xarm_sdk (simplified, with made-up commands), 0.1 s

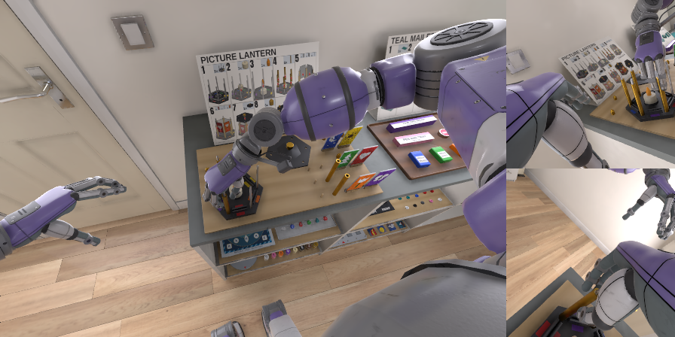R 346 -43 932, 2 7 -100, -14 99 6, 22, tips 15 28 124, 24 65 125, 6 65 125, -10 40 65. L 366 207 993, 12 -45 -88, -67 62 -40, 96, tips 15 12 123, 21 -106 124, 4 -106 125, -13 -107 122. Base. Head -21 55. Camera 99 -25 1400, 54 -20 -82, -35 -94 0
right.set_servo_cartesian([345.6, -43.3, 932.4, 176.4, 1.7, -171.9])
right.set_gripper_position(194)
right.move_thumb(15.4, 28.4, 124.1)
right.move_index(23.9, 65.3, 125.5)
right.move_middle(5.8, 65.4, 125.3)
right.move_ring(-10.4, 40.4, 65.2)
left.set_servo_cartesian([366.0, 206.7, 993.4, -155.4, -13.5, -138.6])
left.set_gripper_position(850)
left.move_thumb(15.0, 12.0, 123.1)
left.move_index(21.1, -105.7, 124.2)
left.move_middle(4.0, -106.2, 125.3)
left.move_ring(-12.5, -106.9, 121.5)
base.move(0.0, 0.0, 0.0)
head.move(-20.6, 54.8)

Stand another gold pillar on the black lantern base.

right.set_servo_cartesian([345.6, -43.3, 935.2, 176.5, 1.6, -171.9])
right.set_gripper_position(199)
right.move_thumb(15.4, 27.7, 124.3)
right.move_index(23.8, 65.7, 125.5)
right.move_middle(5.8, 66.1, 125.4)
right.move_ring(-10.4, 40.4, 64.9)
base.move(0.1, 0.0, 0.0)
